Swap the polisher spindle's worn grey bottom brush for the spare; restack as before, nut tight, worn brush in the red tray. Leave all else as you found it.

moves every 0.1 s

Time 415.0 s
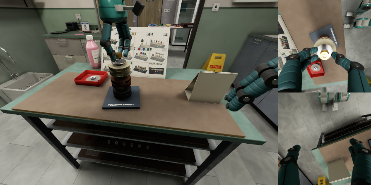C537 R551527271500600499412500548126t500425646i512574647m488574647e608454227 L480527336500600500467500406035t500526645i512475647m488475646e408475316

L500500500500442500500
L500500500501442500500
L500500500501441500500e500500500
L500500500501442499500
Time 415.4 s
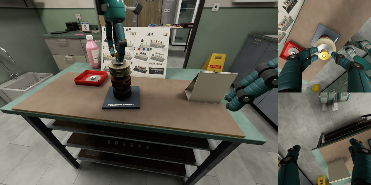C537 R551527271500600499412500548126t500425646i512574647m488574647e608454227 L480527335500600500552500414035t500526645i512475647m488475646e408476316

L500500500501442499500
L500500500500441500500
L500500500500445500500
L501500500501466500500
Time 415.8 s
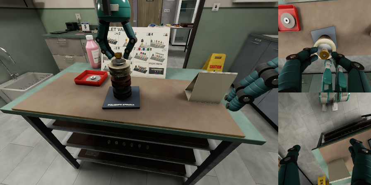C537 R551527271500600499412500548126t500425646i512574647m488574647e608454227 L480527336500600500599500484035t500526645i512475647m488475646e408478316

L501500500500488500500
L500500500500498500500
hold
Lt500496500i500505500m500503500
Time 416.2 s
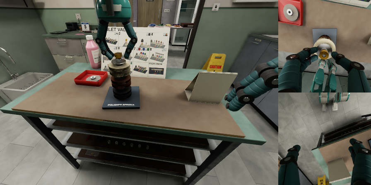C537 R551527271500600499412500548126t500425646i512574647m488574647e608454227 L480527336500600500600500494035t500526645i512475647m488475646e409478316

Lt500495500i500506500m500504500
L500500500500501500500t500495500
L500500500500502500500t500495500i500506499m500504500
L500500500500503500500t500495500i500506499m500504500
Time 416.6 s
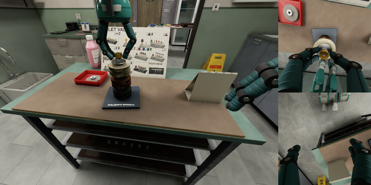C537 R551527271500600499412500548126t500425646i512574647m488574647e608454227 L480527336500600500600500493024t500521645i512480647m488479646e409478316

L500500500500506500500t500495500i500505500m500504500
L500500500500512500500t500495500i500504500m500504500
L500500500499530500500t500501500i500499500m500504500
L500500500499548500500m500504501
